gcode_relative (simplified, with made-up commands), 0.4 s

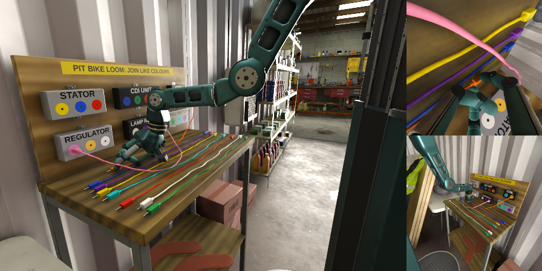R 602 62 10, 66 42 -63, 53 34 78, 32, tips 0 30 107, 18 11 153, -19 11 153. Base. Camera 203 560 267, 25 -93 -27, -97 -25 -2

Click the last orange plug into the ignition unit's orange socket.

G91 G1 X-0.3 Y0.0 Z-3.1 A0.0 B0.0 C0.0 S29.4
M100 (index) -4.5 -2.5 0.0
M100 (middle) 4.3 -3.0 -0.3
